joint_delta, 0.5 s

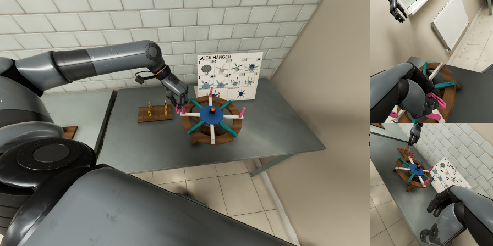R joints 56 130 -56 116 149 -60 -56, 421 -419 1152, 1 0 -100, 62 79 0, 38, tips 17 20 124, 26 74 124, 6 74 124, -13 40 67. L joints 53 85 -50 119 121 -63 -52, 477 191 1037, 0 -1 -100, 2 100 -1, 2, tips 16 -36 122, 24 -57 125, 6 -52 123, -14 -43 56. Torso joints 701. Base. Camera 118 25 1445, 55 20 -81, 35 -94 0

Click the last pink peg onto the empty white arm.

R500500500500500500500501t500499500i500500500m500500500r500500500 L579316435544394511610498t504484495i499514494m500501500r500500500 B500500500
